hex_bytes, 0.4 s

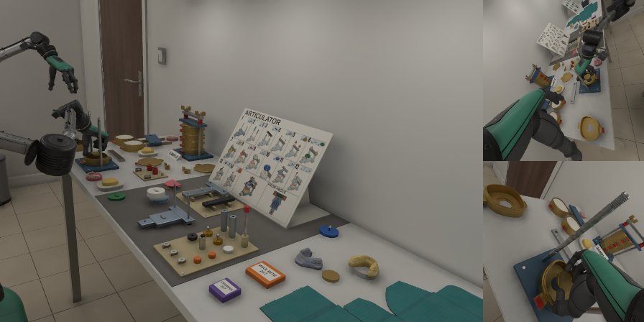R -543 473 1423, 4 100 -3, 43 1 90, 22, tips 17 21 107, 17 71 108, 6 45 63, -10 42 56, -22 42 51. L -741 252 1616, 0 100 -1, -95 1 32, 96, tips 15 12 123, 24 -106 124, 6 -106 126, -10 -40 66, -21 -39 60. Base. Camera 513, 2 31 95, 100 -6 0

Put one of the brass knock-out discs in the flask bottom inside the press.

8037FC820800800800EE47F37ED8097FB80E804800800800800800800800800800800800800800800800000800800800800800800800800800800800800800800800800800800
